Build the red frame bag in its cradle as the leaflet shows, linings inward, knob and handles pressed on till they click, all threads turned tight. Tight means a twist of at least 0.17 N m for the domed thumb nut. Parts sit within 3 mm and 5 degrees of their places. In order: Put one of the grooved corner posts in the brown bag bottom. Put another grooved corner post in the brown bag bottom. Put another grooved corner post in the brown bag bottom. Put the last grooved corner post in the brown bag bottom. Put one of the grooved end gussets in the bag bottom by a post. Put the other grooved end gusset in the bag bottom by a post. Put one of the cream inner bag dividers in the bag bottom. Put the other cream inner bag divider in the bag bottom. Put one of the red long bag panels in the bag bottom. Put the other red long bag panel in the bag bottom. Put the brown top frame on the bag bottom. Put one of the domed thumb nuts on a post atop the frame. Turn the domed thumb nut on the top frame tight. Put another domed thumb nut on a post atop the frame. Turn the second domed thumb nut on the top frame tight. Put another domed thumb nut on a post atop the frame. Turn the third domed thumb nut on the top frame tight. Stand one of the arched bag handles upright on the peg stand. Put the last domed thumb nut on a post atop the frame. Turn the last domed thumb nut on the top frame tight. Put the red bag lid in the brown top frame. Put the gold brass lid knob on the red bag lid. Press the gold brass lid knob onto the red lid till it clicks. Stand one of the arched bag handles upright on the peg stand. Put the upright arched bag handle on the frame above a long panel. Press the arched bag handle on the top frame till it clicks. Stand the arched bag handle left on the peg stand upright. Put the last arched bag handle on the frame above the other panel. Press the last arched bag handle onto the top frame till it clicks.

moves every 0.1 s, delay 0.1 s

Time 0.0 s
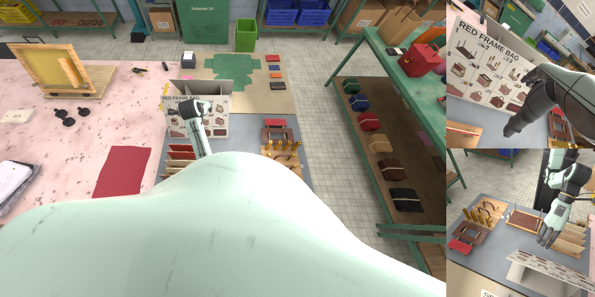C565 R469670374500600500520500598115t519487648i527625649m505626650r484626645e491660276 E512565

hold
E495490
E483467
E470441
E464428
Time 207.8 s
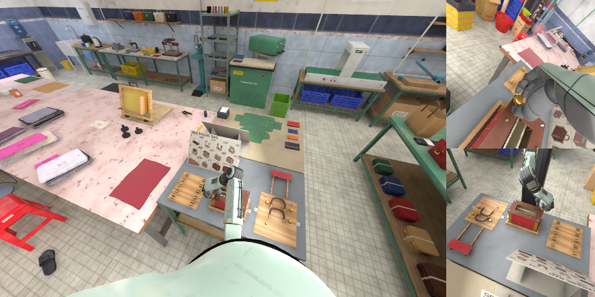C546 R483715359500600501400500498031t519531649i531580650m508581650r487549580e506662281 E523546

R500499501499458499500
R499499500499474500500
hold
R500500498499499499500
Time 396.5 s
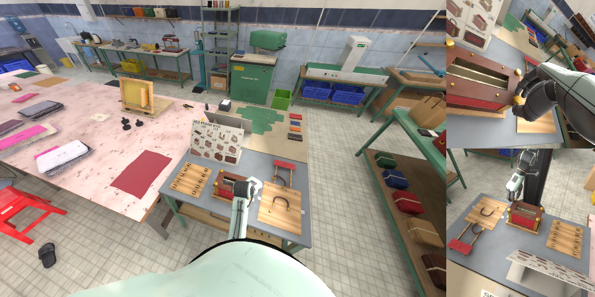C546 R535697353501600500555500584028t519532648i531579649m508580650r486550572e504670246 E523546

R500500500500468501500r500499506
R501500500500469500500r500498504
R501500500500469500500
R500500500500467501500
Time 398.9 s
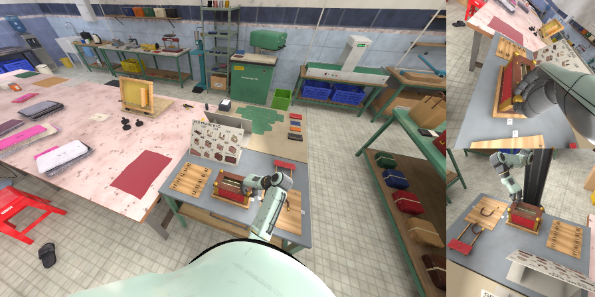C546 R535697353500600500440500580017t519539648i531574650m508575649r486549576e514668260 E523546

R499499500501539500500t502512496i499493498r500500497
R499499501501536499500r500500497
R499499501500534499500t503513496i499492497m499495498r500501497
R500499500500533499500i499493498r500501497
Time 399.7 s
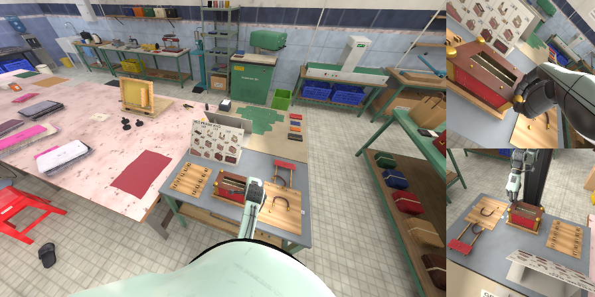C546 R535697353500600500542500591015t519539648i531573650m507573649r486550569e504670246 E523546

R500499501500532499500r500502498
R500499501500533499500
R500499501500535500500
R501499501499537500500
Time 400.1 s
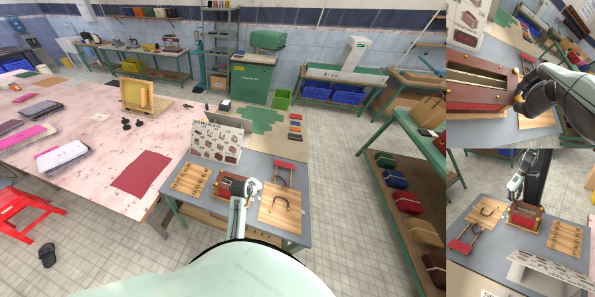C546 R535697353500600501581499559015t519539648i531574650m507573649r486552567e504670252 E523546

R501499501499540500500
R501499501499543500500
R501499501499539500500
R501499501499522500500
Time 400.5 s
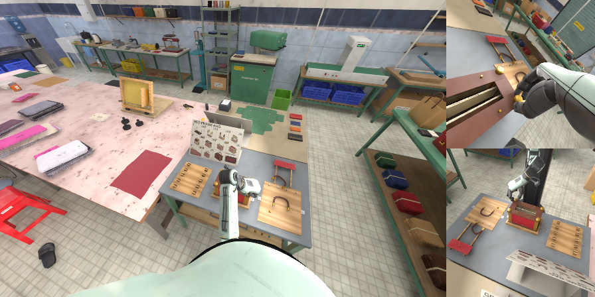C546 R535697353501600501600499502016t519538648i531573650m507573649r486552567e504667267 E523546

R501499500499507500500
hold
hold
R501499500499499501500t503509498i499495499m500498500
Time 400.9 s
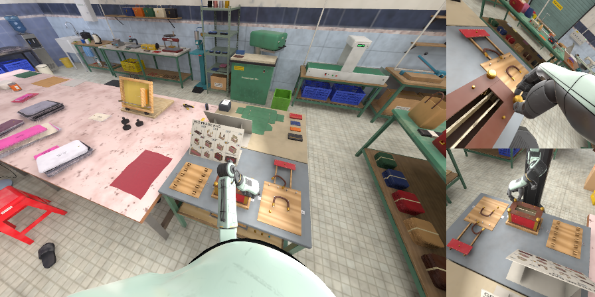C546 R535697353501600501599499489016t518538648i531573650m507573649r486552567e503667270 E523546

R501499500499498501500t500502500i500499500m500499500
R501498500499495500500t500499500i500501500m500501500
R501499500499491500500
R500500500500477501500t500500499i500501500m500502500
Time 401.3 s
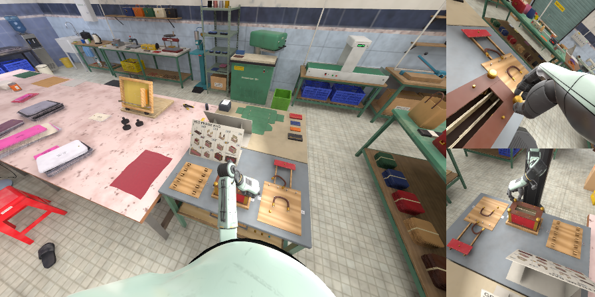C546 R535697353501600500600499494019t518536649i531574650m507574649r486552567e503667268 E523546

R500501499500463501500i500502500
R500500498500459500500t500497500i500504500m500504500
R501500498500461500500t500496500i500506500m500506500r500498505
R501501499500463500500t501496500m501505500r500498506
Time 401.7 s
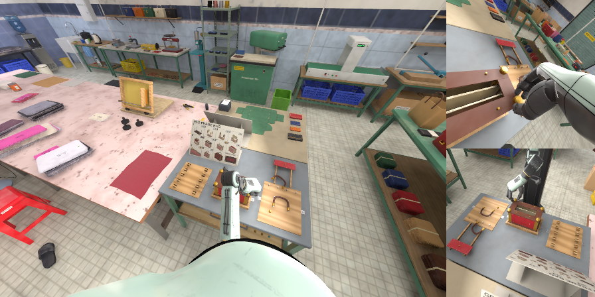C546 R535697353500600499589500545023t518535648i531577650m507577649r486552567e504670254 E523546

R500501499501465500500r500499506
R499500499501467500500m501501501r500499507
R500500499501468501500r500499506
R500501499500468501500r500498505
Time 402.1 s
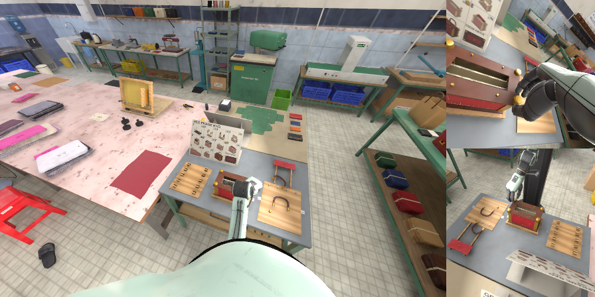C546 R535697353501600500555500584030t519531648i531580650m508581650r486550576e504670246 E523546

R500501500500469500500r500499503
R501500501501469500500
R501500500500468501500
R500500499500467501500
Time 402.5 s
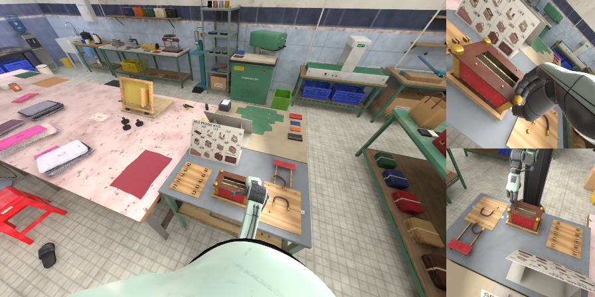C546 R535697353501600500509500600030t519531648i531580650m508581650r486548580e506670249 E523546

R500500500500467501500
R500500500500465501500
R501500500499461501500
R501500500499458500500
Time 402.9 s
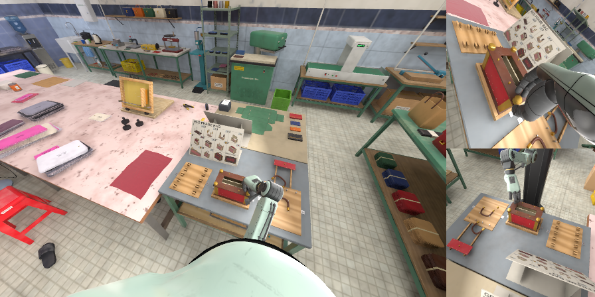C546 R535697353500600501457499590030t519531648i531580650m508581650r486548580e513668259 E523546

R500500501499455500500
R500500500499457501500
R501499500499474501500
R500499500499492501500
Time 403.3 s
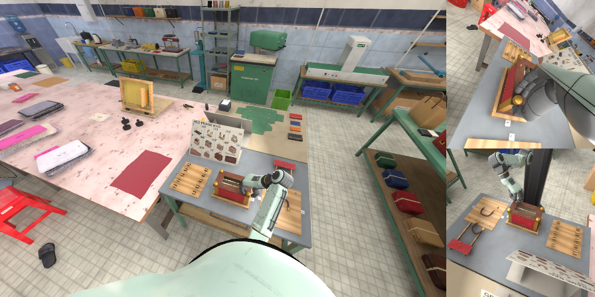C546 R536697353500600501412500548030t519531648i531580650m508581650r486548580e522664272 E523546

hold
hold
R500501500t500501501i500498500m500497500
R500501500500501500500t500504501i500495500m500494500
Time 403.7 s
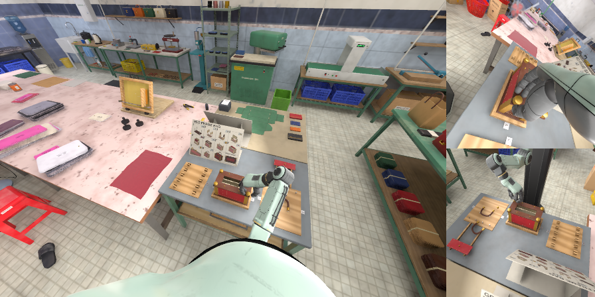C546 R535697353500600501411499546030t519531648i531580650m508581650r486548580e522664273 E523546

R500501500500502500500t500508500i500495500
R500500500500503500500t500506500i500495500m500494500
R500500500500504500500t500506500i500495500m500496500
R500500499500508500500t500503499i500498499m500498499
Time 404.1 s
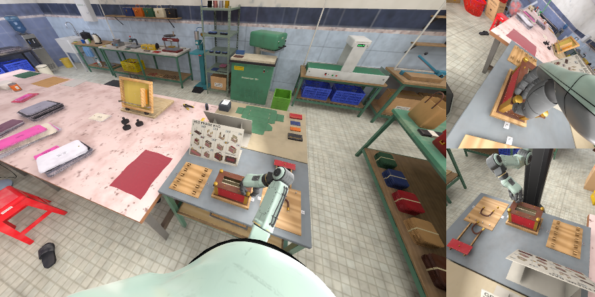C546 R535697353500600501413499549019t519537649i531575650m509575650r486548580e522664272 E523546

R500500499499522500500t501508498i499497499m499497498r500500497
R500500500500537500500t502512496i499496498m499494497r500500496
R499500499501543500500t502513496i499495498
R499500499501542499500t502514496i499493498m500493498r500500497
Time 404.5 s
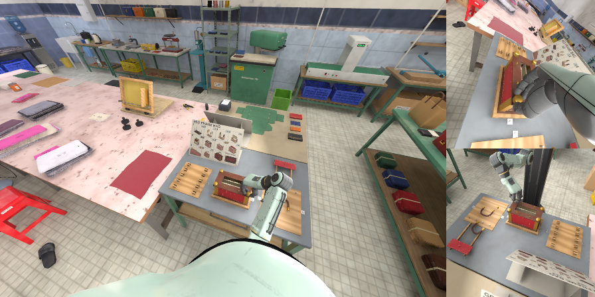C546 R535697353500600500440500580016t519539648i531574650m508574650r486549577e514668260 E523546

R499500500500539499500r500500497
R499499500500536500500r500500497
R499499500501534500500r500501497
R499500500501533499500r500501497
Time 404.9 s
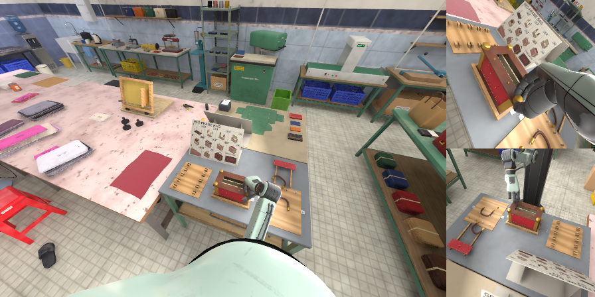C546 R535697352499600500494500600016t519539648i531574650m508573650r486549573e507670249 E523546

R499500500500532499500
R500500501500532499500r500501497
R500500501500532499500
R500499501500531500500
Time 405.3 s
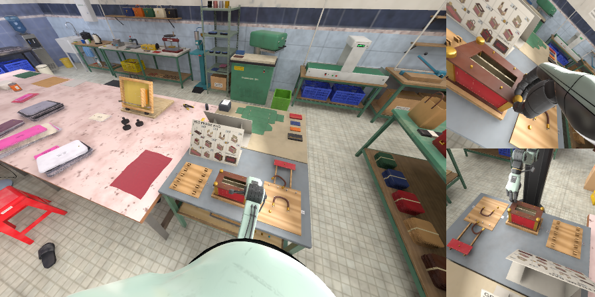C546 R535697353500600500542500591016t519539648i531574650m508573650r486550570e504670246 E523546

R500500501500532500500r500501498
R500500501500533499500
R500499501500535499500
R500500501499537500500
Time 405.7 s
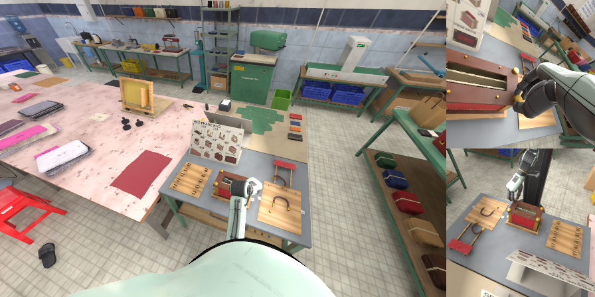C546 R535697353500600501581499559016t519538648i531574650m508573650r486551567e504670252 E523546

R500500501499539500500
R501500501499543500500
R501499501499539500500
R501499501499522500500
